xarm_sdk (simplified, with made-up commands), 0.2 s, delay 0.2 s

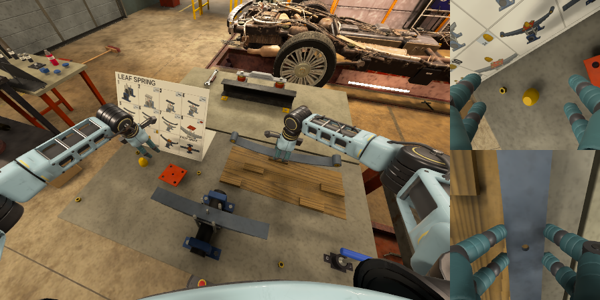R 556 -295 64, 10 -2 -100, 92 -37 10, 35, tips 19 -25 130, 19 26 131, -19 26 131, -19 -25 130. L 612 267 138, 39 2 -92, -76 -56 -34, 94, tips 18 55 131, 19 -56 131, -19 -55 131, -19 55 131. Base. Head -6 52. Camera 134 -9 663, 61 -6 -79, -10 -100 0
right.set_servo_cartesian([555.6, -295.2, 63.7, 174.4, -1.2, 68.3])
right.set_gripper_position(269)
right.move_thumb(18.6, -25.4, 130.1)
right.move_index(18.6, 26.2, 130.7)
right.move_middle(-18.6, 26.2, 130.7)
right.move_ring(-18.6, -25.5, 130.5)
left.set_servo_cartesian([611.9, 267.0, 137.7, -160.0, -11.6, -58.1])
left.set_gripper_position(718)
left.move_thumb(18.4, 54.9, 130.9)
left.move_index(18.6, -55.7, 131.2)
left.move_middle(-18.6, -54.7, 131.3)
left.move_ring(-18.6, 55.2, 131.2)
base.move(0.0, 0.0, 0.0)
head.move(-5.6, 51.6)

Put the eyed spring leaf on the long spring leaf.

right.set_servo_cartesian([512.9, -241.8, 115.4, 161.0, -6.9, 69.1])
right.set_gripper_position(155)
right.move_thumb(18.6, 5.6, 115.4)
right.move_index(18.6, -18.9, 104.4)
right.move_middle(-18.6, -18.8, 104.4)
right.move_ring(-18.6, 18.6, 104.4)
left.set_servo_cartesian([610.9, 267.2, 138.0, -160.0, -11.7, -58.1])
left.move_index(18.6, -55.3, 131.3)
left.move_middle(-18.6, -55.0, 131.2)
left.move_ring(-18.6, 56.2, 130.9)
head.move(-5.8, 51.6)
